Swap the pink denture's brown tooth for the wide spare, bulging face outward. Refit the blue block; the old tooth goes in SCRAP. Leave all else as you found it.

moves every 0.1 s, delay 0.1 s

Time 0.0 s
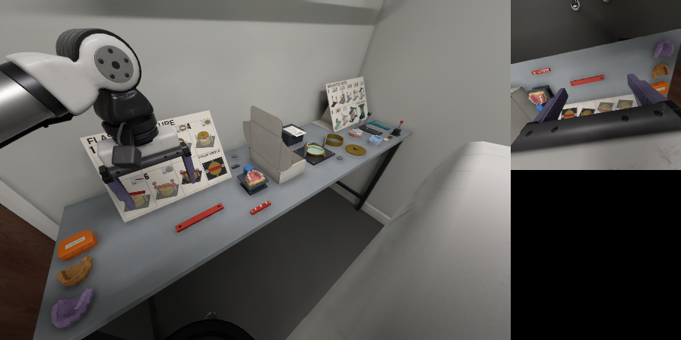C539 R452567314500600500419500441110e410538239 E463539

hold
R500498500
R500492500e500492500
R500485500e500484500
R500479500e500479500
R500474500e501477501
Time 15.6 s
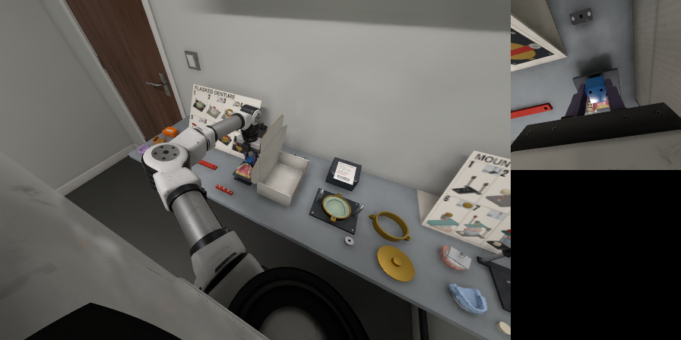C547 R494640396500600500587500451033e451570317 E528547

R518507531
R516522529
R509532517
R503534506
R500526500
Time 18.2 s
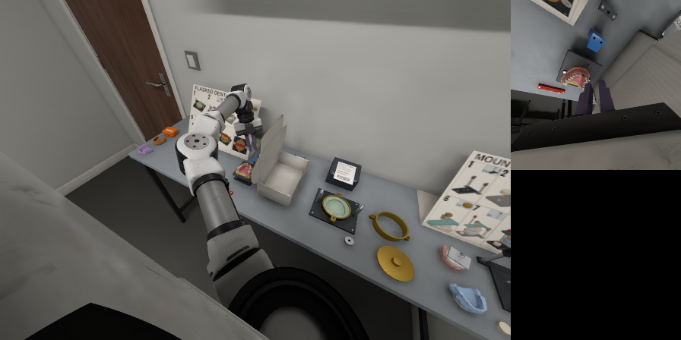C547 R496625396522592469593489535013e466570327 E528547

R494506482482462497500
R496516487486472497500
R498524492491482498500
R499525497495491499500
R499518499
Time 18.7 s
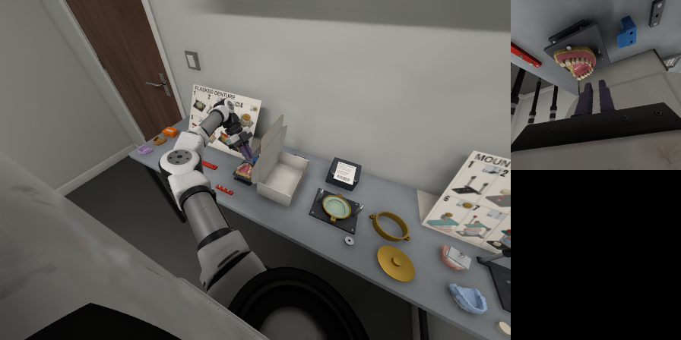C547 R494631390544582465563499577013e456578321 E528547

R500510500
hold
hold
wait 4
R500504500
R500508500
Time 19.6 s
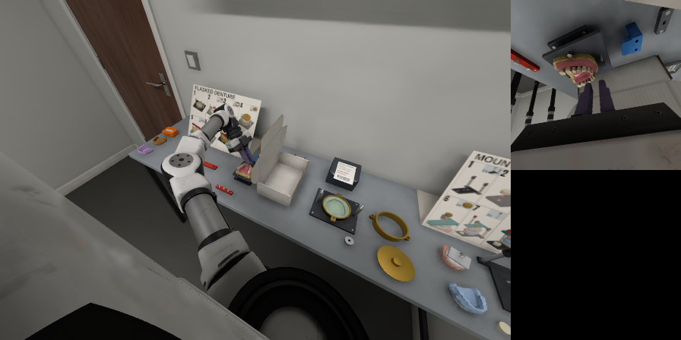C547 R494636389545582464562500579013e456580321 E528547

R500509500
R500507501
hold
R500501500
hold
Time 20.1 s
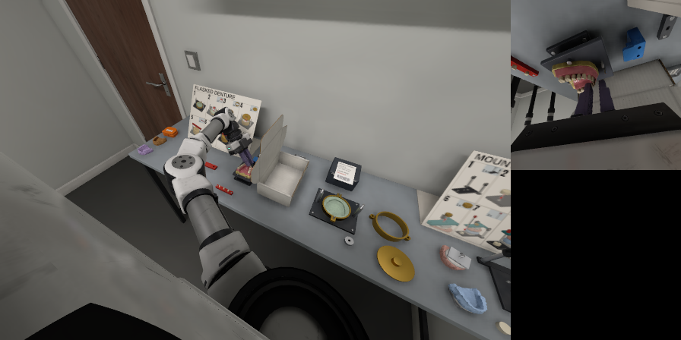C547 R494640390545582464562500579013e456582322 E528547

R500500500500500500497
hold
hold
hold
R500500500500500500497
hold
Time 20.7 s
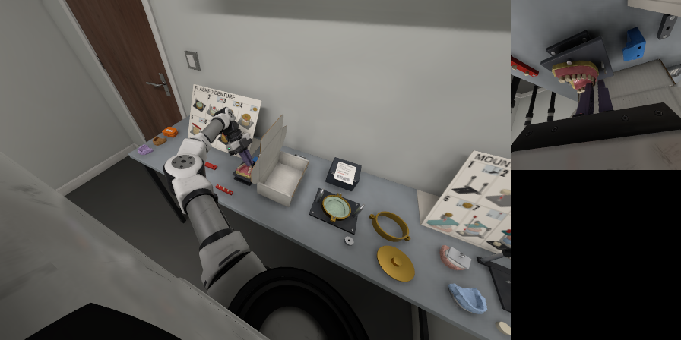C547 R494640390545582464562500579009e456582322 E528547

hold
R500500500500500500497
hold
hold
hold
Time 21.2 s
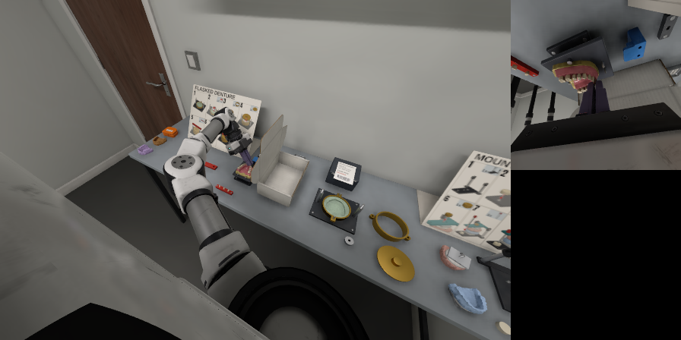C547 R494640389545582464562500579003e456582321 E528547

hold
R500499500501500500508
R500498500
R500496500
R500495500
R500493500
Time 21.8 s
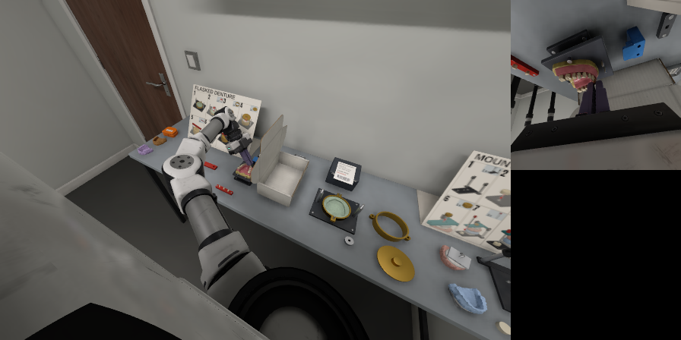C547 R494639389545582465562500579003e456582321 E528547

R500490499500500500508
R498483496501504500500
R495476491503509500500
R492465484506517500500
R490456476508526499500
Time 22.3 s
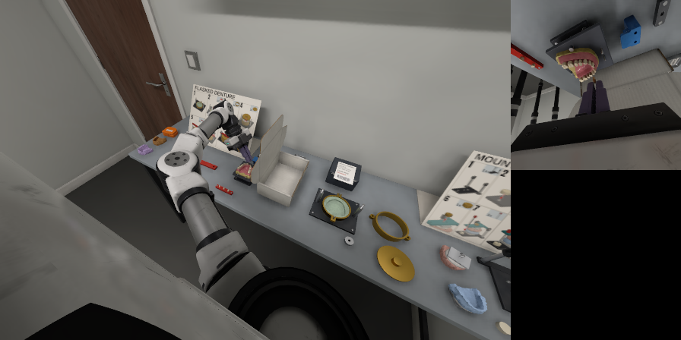C547 R493631388543583464566498575003e454577320 E528547

R488452468511534497500e481467480
R488453461512540495500e479461473
R491456457512543494500e479464470
R496460456512544494500e482463467
R506465455513544493500e483467466
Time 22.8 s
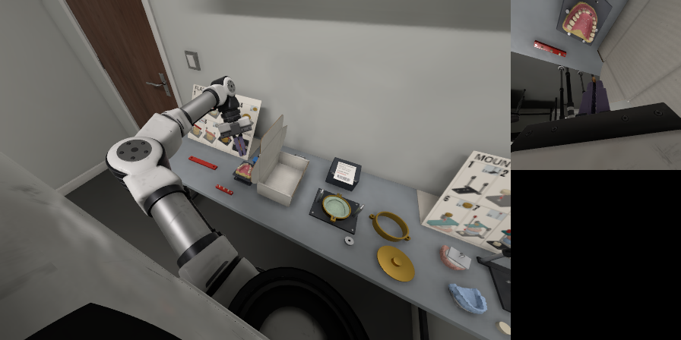C547 R487608370523589461597483519003e444560308 E528547

R518470454513543494500
R532479460514543495500
R544488470514544496500
R552499486513544497500
R557507501512544498500
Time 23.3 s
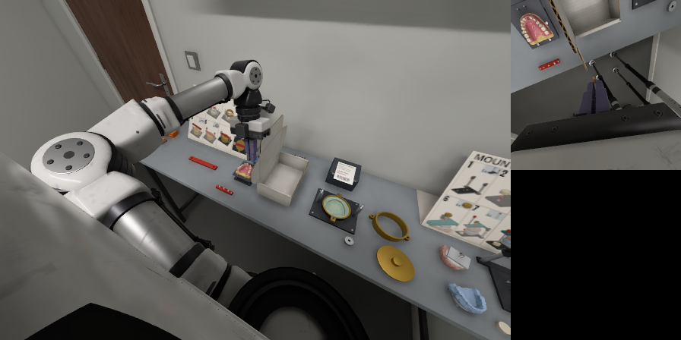C547 R497595350505596473582480446003e438549296 E528547

R557513514509544499500
R556516522507545499500
R554517529505545499500
R552517535503545500500
R550515540500545502500
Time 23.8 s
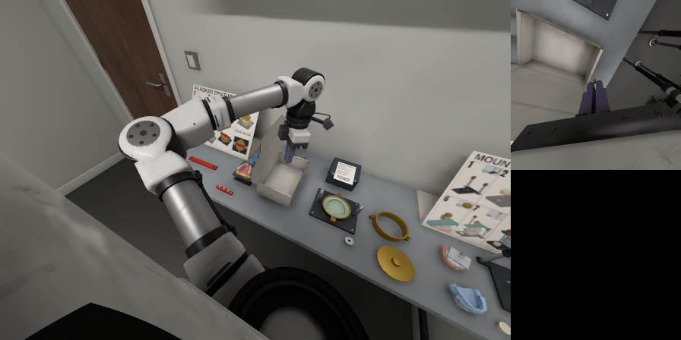C547 R529601356493599493505493400003e455554316 E528547

R547513544498545505500e564496531
R540511548496544510500e571493526
R534509551495543513500e575500522
R527513552495543515500e571507516
R519518552496543516500
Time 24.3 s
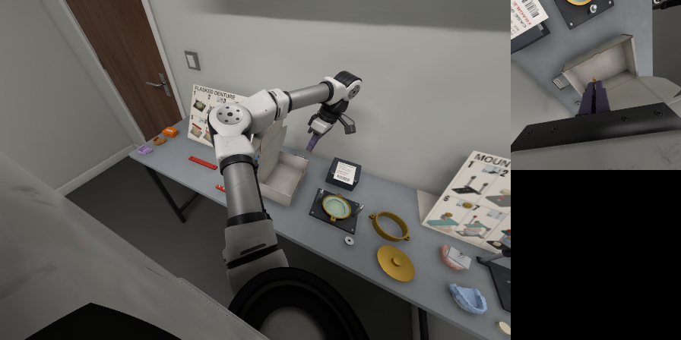C547 R550607377479598498437485424003e490556332 E528547

R512525550497543515500
R507532547497544513500
R502542543497544511500
R498549539498541510500
R496551532498534508500
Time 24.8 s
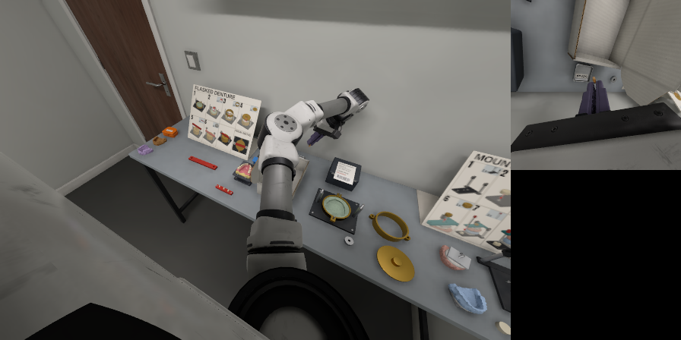C547 R559622404459589519409458500003e514564336 E528547

R495548525499526505500
R495538516499516503500
R495527509500507501500
R497514504
R497505501500500500500
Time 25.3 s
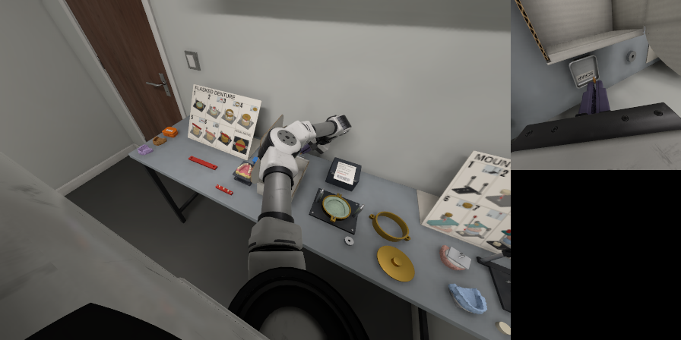C547 R558643415461586534421450536003e515575337 E528547

hold
hold
R500500500
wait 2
R499509500500500500490
R498518500
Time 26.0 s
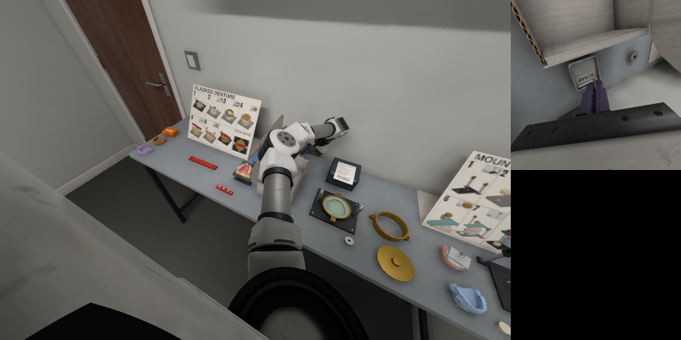C547 R558645416462586534421450537003e515576337 E528547

R499520500
R500516500
R500509500
R500503500500500500510
hold
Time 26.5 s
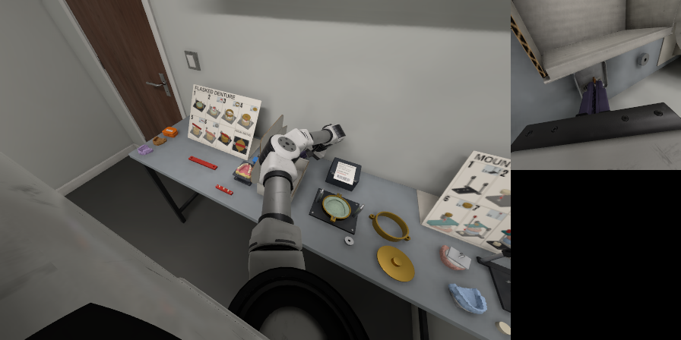C547 R557653416462586534421450537003e515580337 E528547

hold
hold
hold
hold
hold
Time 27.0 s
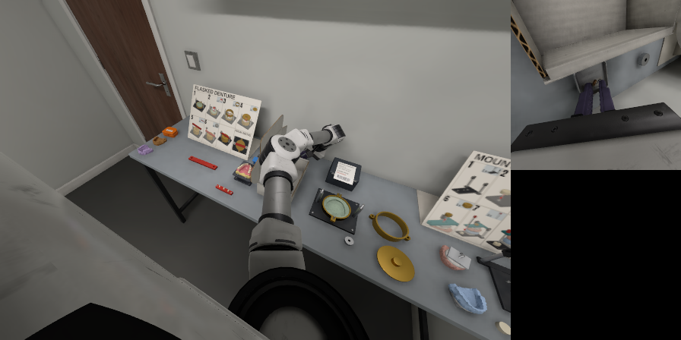C547 R557653416462586534421450537013e515580337 E528547

hold
hold
hold
hold
hold
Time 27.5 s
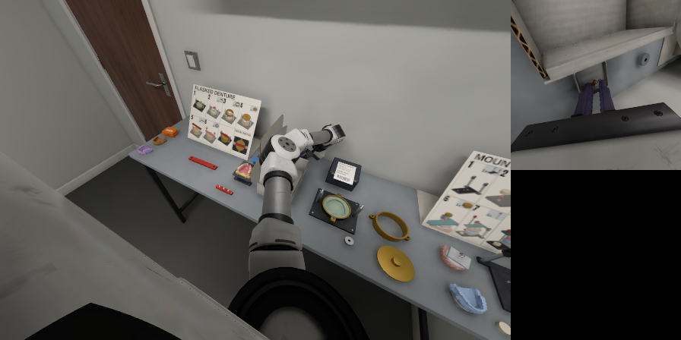C547 R557653416462586534421450537013e515580337 E528547

hold
hold
hold
hold
hold
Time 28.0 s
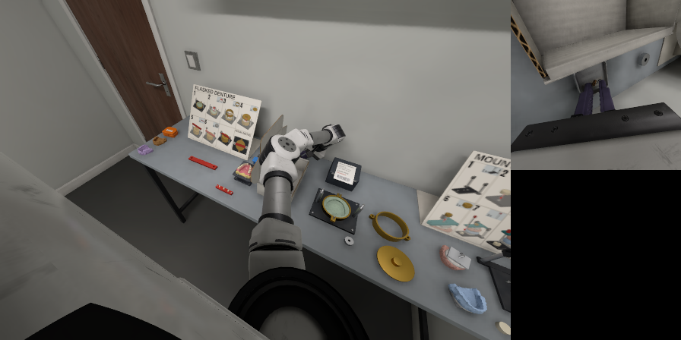C547 R557653416462586534421450537013e515580337 E528547

hold
R500486500
R500471498500498500500
R501454492501491499500
R501445483501483498500
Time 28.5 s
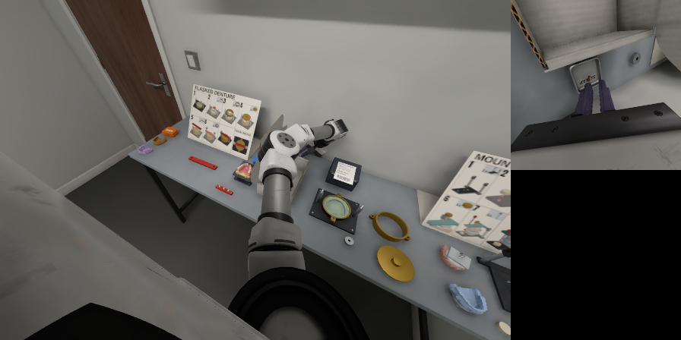C547 R557645415461586533420451534013e515576337 E528547

R499441474502473496500
R497443466502463495500
R494450460503457494500
R492458456504454492500e484474495
R487467452505453490500e469473494
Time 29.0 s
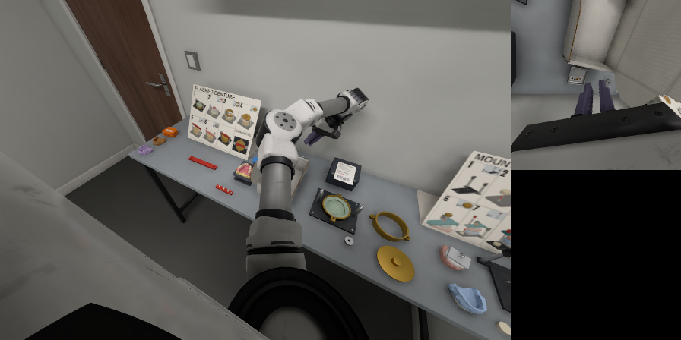C547 R556616398456589512411458480013e513561335 E528547

R482474450506453489500e454476492
R477481448507454488500e440480488
R472487447509455488500e430484482
R465491448511455489500e426488475
R459492451511454491500
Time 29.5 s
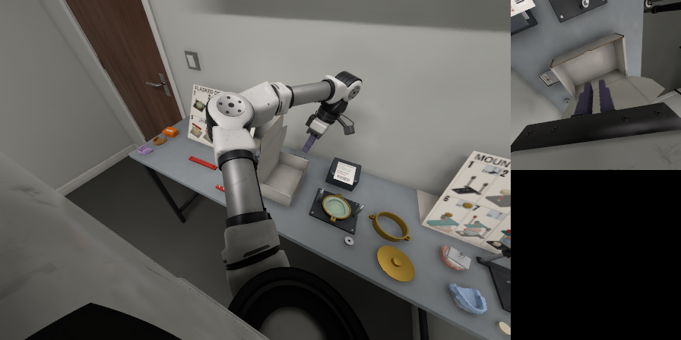C547 R546605374472596495445480419013e486549329 E528547

R453490455509453493500
R448487459506453495500e439489455
R444485465502452497500e445496455
R442486471498452498500e450506457
R440490477495452499500e457507457
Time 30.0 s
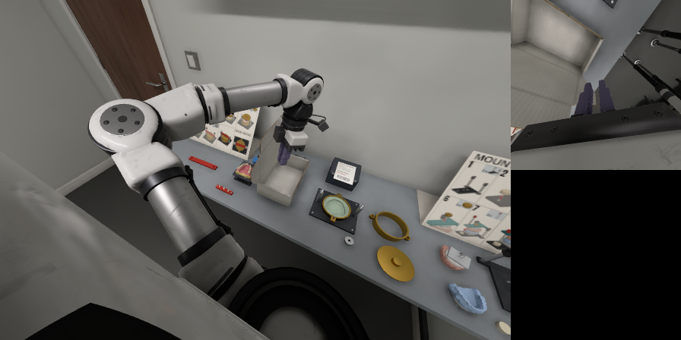C547 R518599350488599492533497406013e452543308 E528547

R439496482493452500500
R440508488490453502500
R443520494488454503500
R449532503487455503500
R456540511486455503500
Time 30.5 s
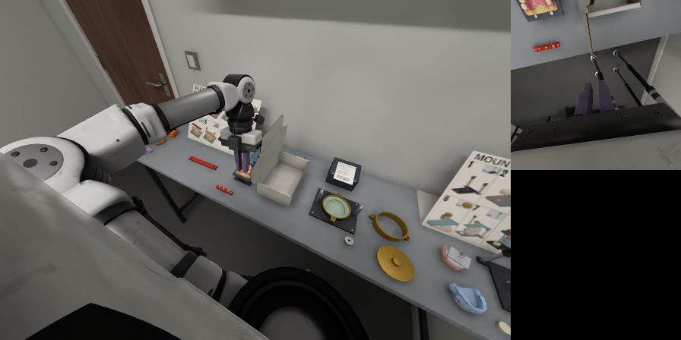C547 R486602343502596471593488466013e434545287 E528547

R465544518486456503500
R472544522487456503500
R477545526488455503500
R481546528489455501500
R486548528490459500500
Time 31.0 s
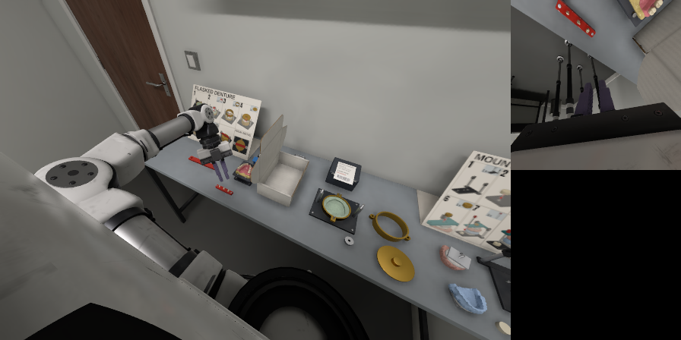C547 R470626354529587461587493549013e432557291 E528547

R489547526492464499500
R494541520495472499500
R497532513497481499500
R500523507499491500500
R500515504500497500500
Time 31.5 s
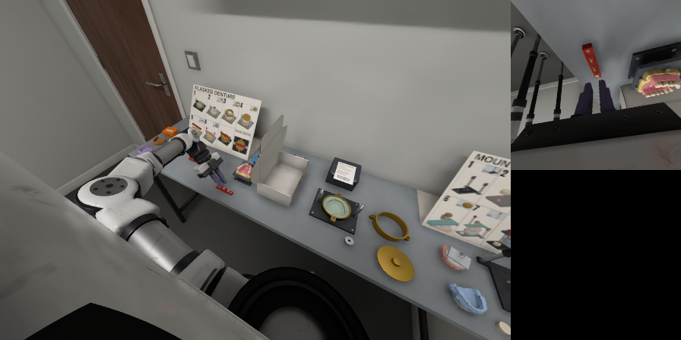C547 R465647365550582471549501587013e431573295 E528547

R500508502
hold
hold
hold
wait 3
R502505499
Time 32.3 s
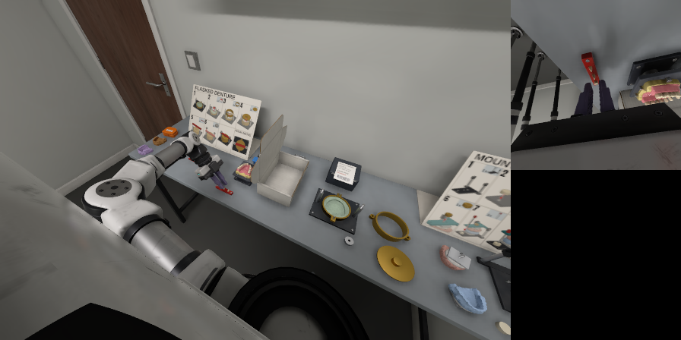C547 R465650366550582472549500587013e432576296 E528547

R503510498
R502511498
R501508500
R501505500
hold
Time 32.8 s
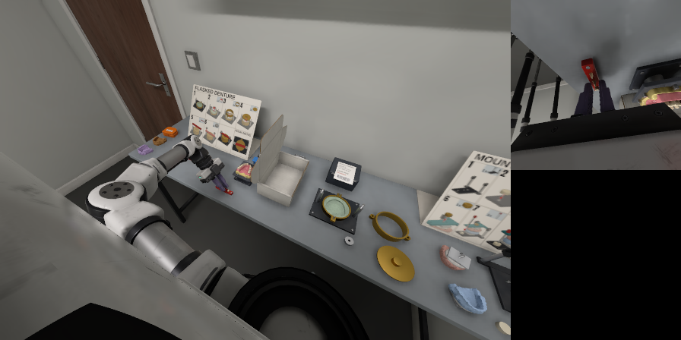C547 R466654365550582472549500587013e432578296 E528547

hold
R501499500
R501497500500500500497
hold
hold
hold
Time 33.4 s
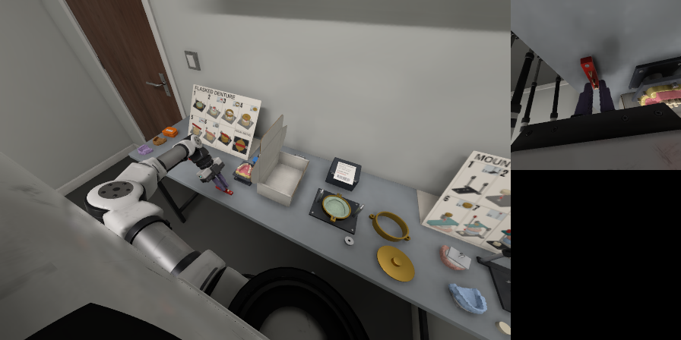C547 R466653365550582472549500587013e431577296 E528547

R500500500500500500497
hold
R500500500500500500497
hold
hold
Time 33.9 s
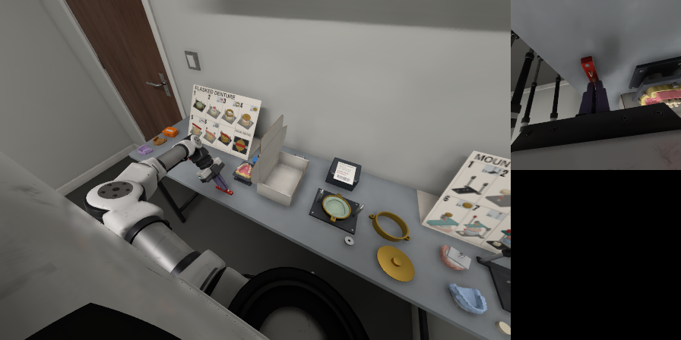C547 R466653365550582472549500587003e431577296 E528547

hold
R500499500
R500498500500500500508
R500497500
R500496500
R500495500
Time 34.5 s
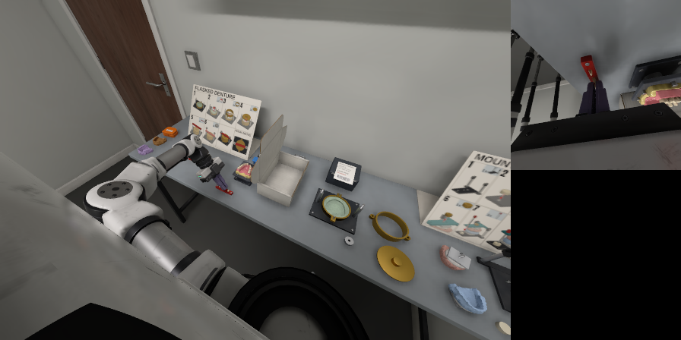C547 R466652365550582472549500587003e431577296 E528547

R500495500
hold
hold
hold
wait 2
R505490504500501500500
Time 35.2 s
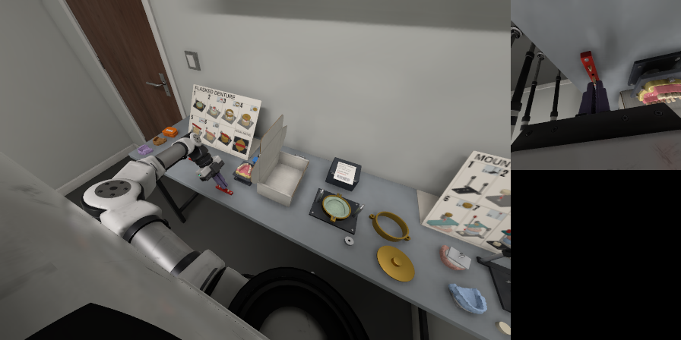C547 R466650365550582472549500587003e431576296 E528547

R512481511500502500500
R526477524500504500500
R538478534500506500500
R545478540500507500500
R545479540500507500500
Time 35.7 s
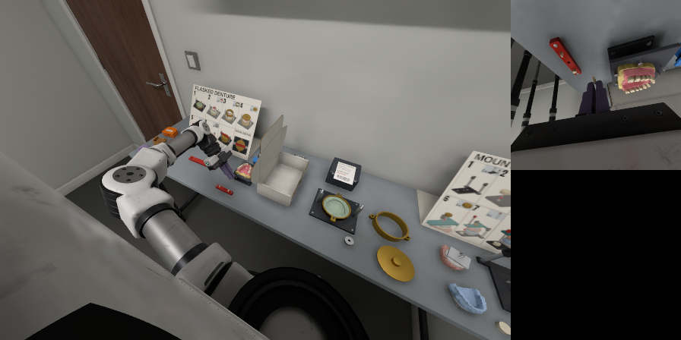C547 R476641374548582469554500584003e439573305 E528547

R538485533500505500500
R528493524500504500500
R514502513
R505508504
R500507500
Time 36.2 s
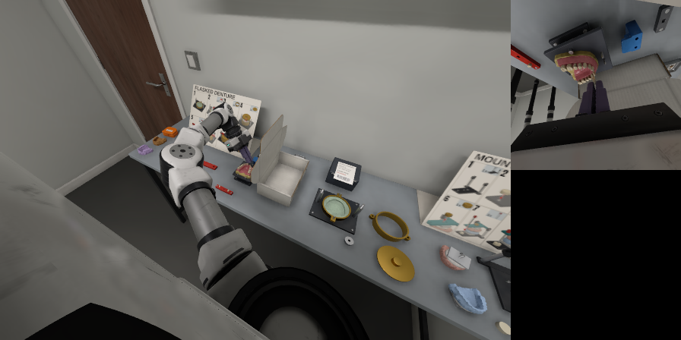C547 R494635389545582464561501579003e457574322 E528547

hold
hold
hold
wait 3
R500502500
R500503500
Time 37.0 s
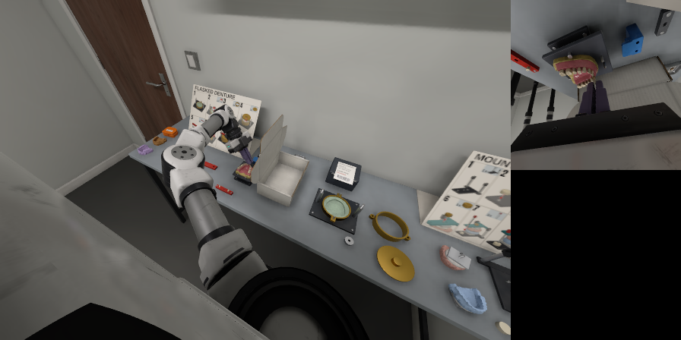C547 R494637389546582465561500579003e457575322 E528547

R500503500
R501503500
hold
R500501501
R499500501
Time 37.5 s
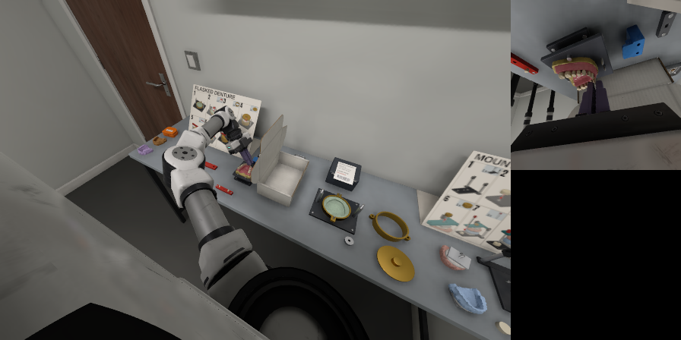C547 R494639389546582465561500579003e457576322 E528547

R498501500
hold
R500501499
hold
R501500499
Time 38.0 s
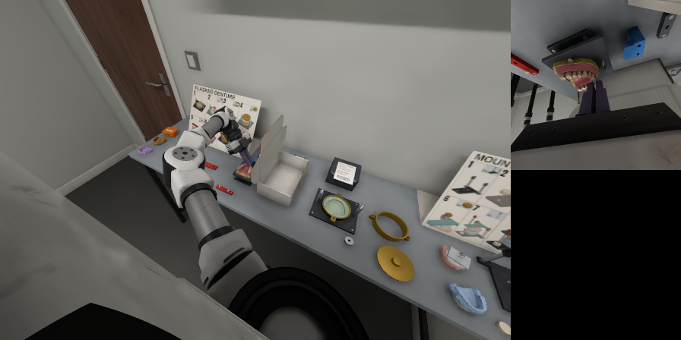C547 R494639389546582465561500579003e457576322 E528547

R501500500
R501501501
R500501501
R498501501
R498501500
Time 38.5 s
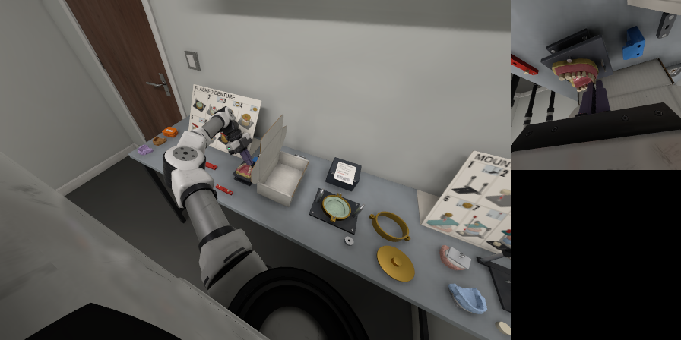C547 R494639389546582465561500579003e457576322 E528547

R499501499
R500502499
R500502500
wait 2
R500503500
hold
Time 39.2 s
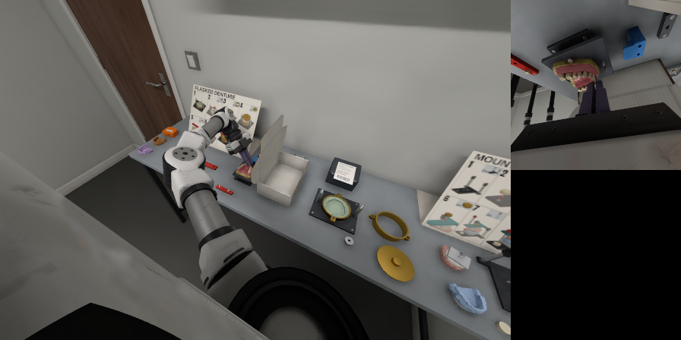C547 R494639389546582465561500579003e457576322 E528547

R500502499
hold
hold
hold
R500500500500500501510
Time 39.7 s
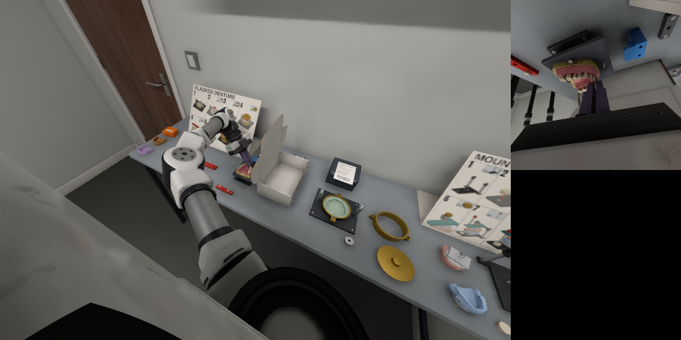C547 R494640389546582465561500579003e456576322 E528547

hold
R500500500500500500500
hold
hold
R500500500
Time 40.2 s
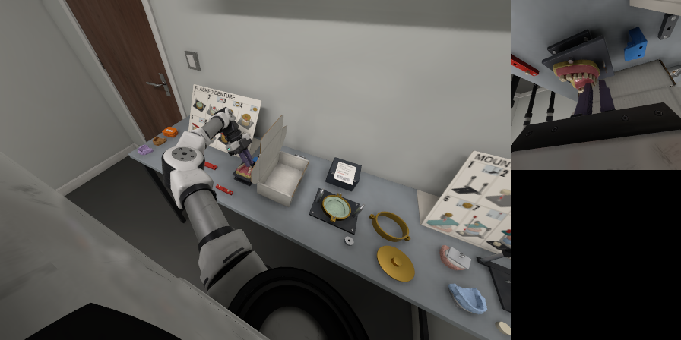C547 R494640389545582465561500579013e457576322 E528547

R500498500
R500494500
R500486500
R500478500
R501475503503506501500
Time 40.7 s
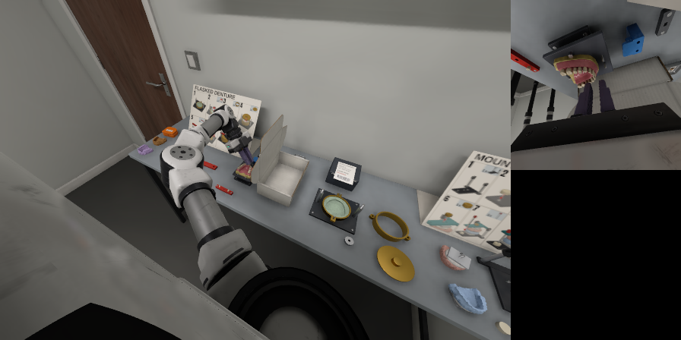C547 R494636389545582465561500579013e456575321 E528547

R502479508508517501500
R505486512513528502539
R506493515516534503500
R506497517517537504500
R506499519518538504500
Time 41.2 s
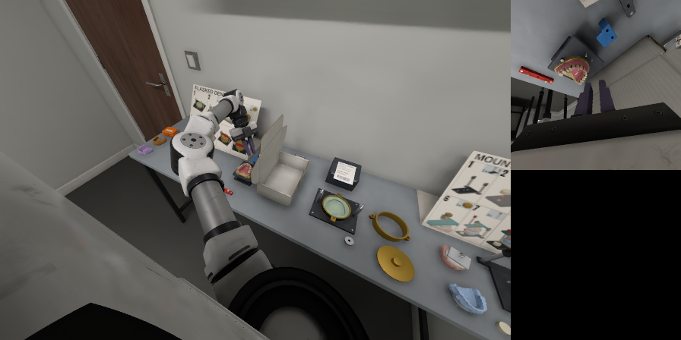C547 R495628394530589466585491552013e463568325 E528547

R507502520518539503500
R507504520518539503500
R508507520518537503500
R508510519517535503500
R506519515513528503500
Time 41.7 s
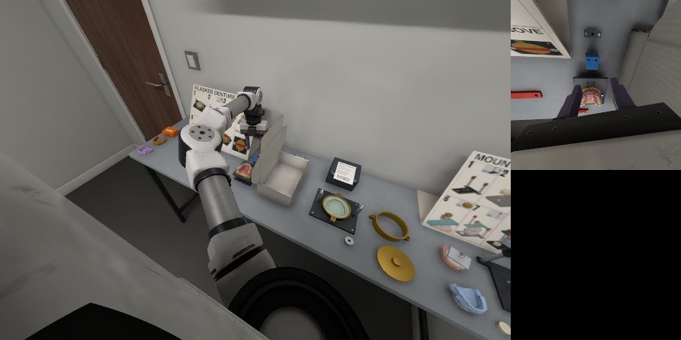C547 R499629404505599486598492480052e468565327 E528547

R504532509508518502500
R502537504505509501500
R501530502
R501518500
R500507500500500500500
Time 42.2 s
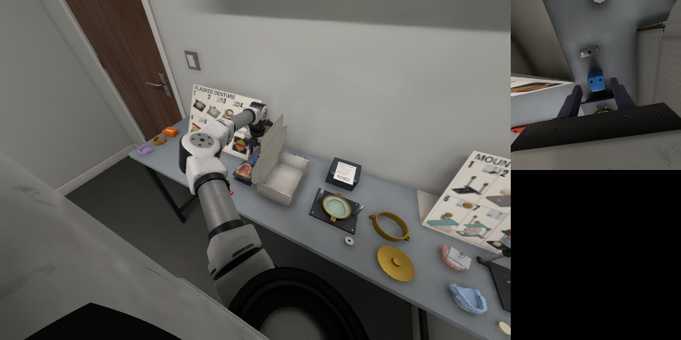C547 R501645409500600500587500451052e467570327 E528547

hold
R500500500
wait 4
R500508500
R501517500500501500500
R501519500
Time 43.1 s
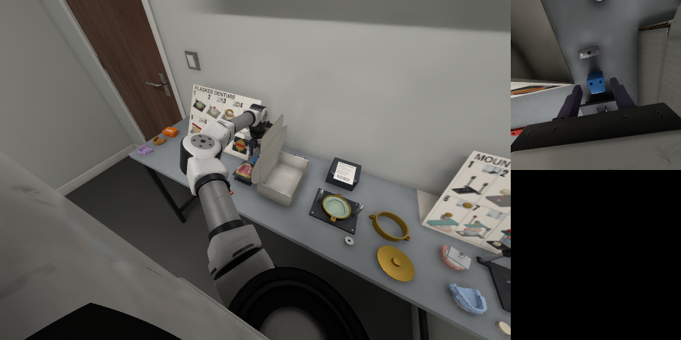C547 R501647409500600500587500451052e467572327 E528547

R501514500
R500508499
hold
hold
R499500500500500500495
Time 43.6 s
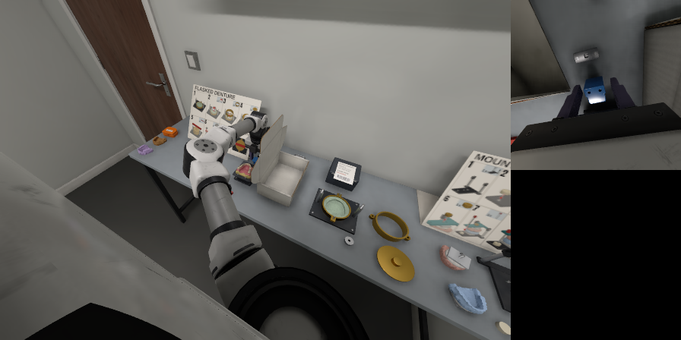C547 R501653409500600500587500451052e467575328 E528547

hold
R500500500
R500500500500500500495
hold
R500499500500500500495
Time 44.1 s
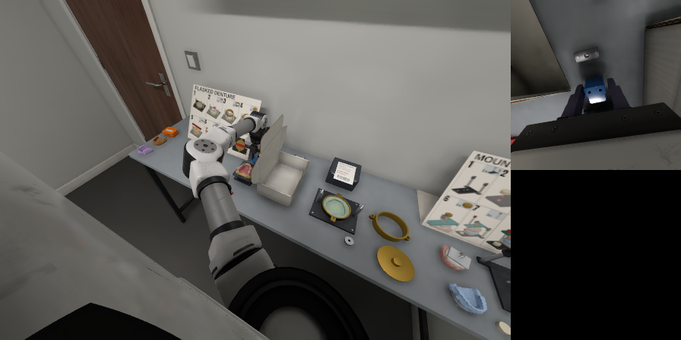C547 R501653409500600500587500451042e467575328 E528547

hold
R500500500500500500495
hold
R500500500500500500495
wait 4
R500486500
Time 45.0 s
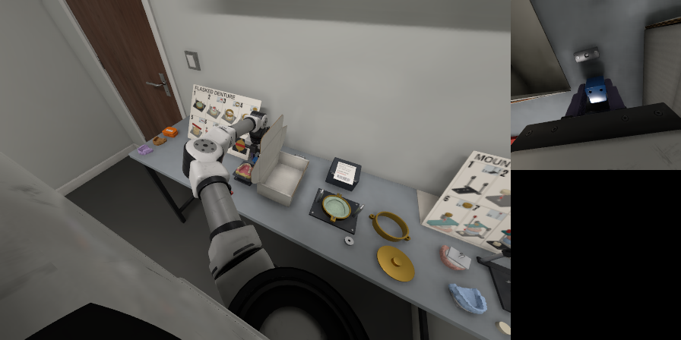C547 R501653409500600500587500451033e467575328 E528547

R499471499
R496461493
R492461485
R485474474499499500500
R482491469e471482477
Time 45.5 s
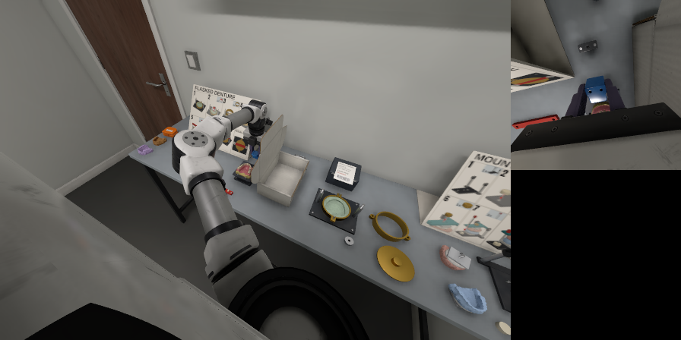C547 R499638406499600500587501451033e463566324 E528547

R486504476
R493508488
R498507496
hold
hold
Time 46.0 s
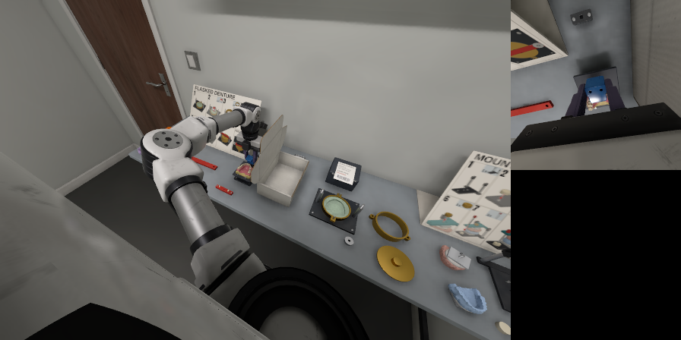C547 R494638396499600499587500451033e454562317 E528547

hold
hold
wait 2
R500504500
R500508500
R500509500
